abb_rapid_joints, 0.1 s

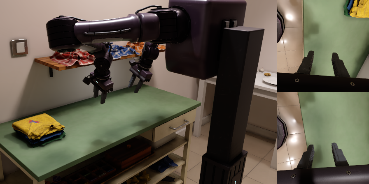R joints 91 32 -111 116 -57 -27 79, 441 -47 1037, 34 17 -93, 94 -3 34, 38. L joints 81 62 -101 123 -55 -25 53, 440 178 1037, 34 -17 -93, 94 3 34, 40. Torso joints 900. Base. Camera -496 943 1492, 64 -70 -33, -73 -68 4
T_ROB_R: MoveAbsJ [90.9,32.1,-111.0,116.5,-57.3,-26.5,78.6], vmax, fine, tool0;
T_ROB_R: g_MoveTo 38.4;
T_ROB_L: MoveAbsJ [81.1,62.1,-101.4,123.2,-55.5,-25.3,52.8], vmax, fine, tool0;
T_ROB_L: g_MoveTo 39.7;
Set_torso [899.6];
Set_base [0.0,0.0,0.0];

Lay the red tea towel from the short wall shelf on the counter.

T_ROB_R: MoveAbsJ [91.2,32.2,-111.0,116.7,-57.5,-27.4,78.6], vmax, fine, tool0;
T_ROB_R: g_MoveTo 41.4;
T_ROB_L: MoveAbsJ [81.2,62.1,-101.3,123.5,-55.2,-26.2,52.7], vmax, fine, tool0;
T_ROB_L: g_MoveTo 42.7;
